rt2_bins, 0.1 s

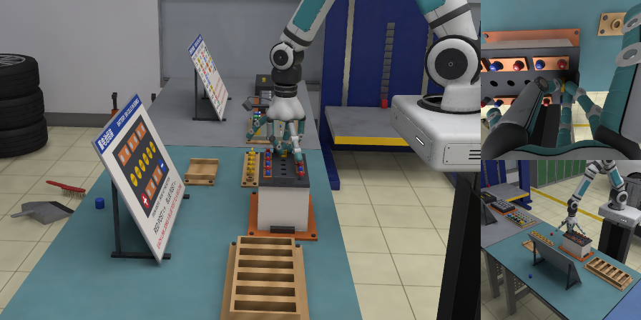R 410 -208 158, 0 0 -100, -87 -49 0, 10, tips 0 -8 146, 111 -36 130, 13 5 145, 4 17 145, -118 -38 124. Base. Camera 587 1311 684, -4 -94 -34, -100 4 1

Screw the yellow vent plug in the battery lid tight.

0 128 128 132 128 128 128 228 128 125 128 128 128 128 129 131 128 125 129 128 128 128 128 128 128 128
